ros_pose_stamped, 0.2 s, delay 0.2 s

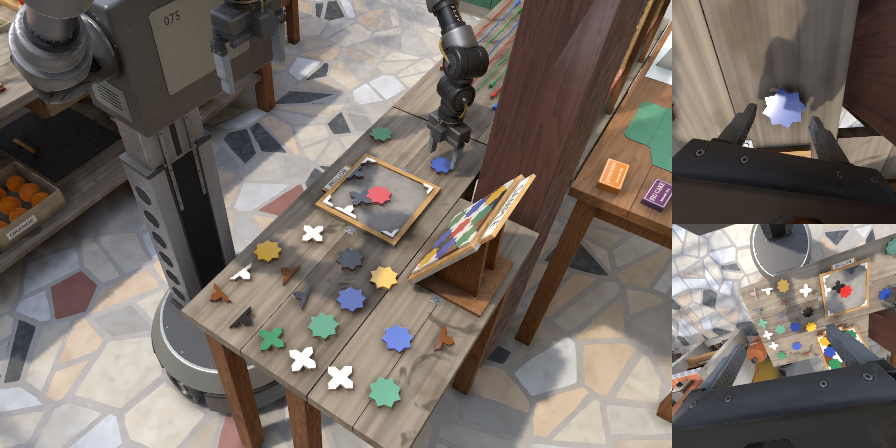R 313 -46 1332, 0 0 -100, 0 100 0, 110. L 436 480 844, 0 0 -100, 97 -24 0, 73. Base. Camera 944 -603 1879, -42 51 -75, 78 63 0
right_pose: {position: {x: 0.3130, y: -0.0458, z: 1.3320}, orientation: {x: 0.000, y: -1.000, z: 0.000, w: 0.000}}
right_gripper: {position: 0.1100}
left_pose: {position: {x: 0.4358, y: 0.4799, z: 0.8444}, orientation: {x: -0.786, y: -0.618, z: 0.001, w: 0.000}}
left_gripper: {position: 0.0727}
base: {forward: 0.0000, left: 0.0000, turn_left: 0.000}

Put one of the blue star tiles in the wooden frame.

right_pose: {position: {x: 0.3130, y: -0.0463, z: 1.3320}, orientation: {x: 0.000, y: -1.000, z: 0.000, w: 0.000}}
left_pose: {position: {x: 0.4358, y: 0.4800, z: 0.8410}, orientation: {x: -0.787, y: -0.617, z: -0.001, w: 0.001}}
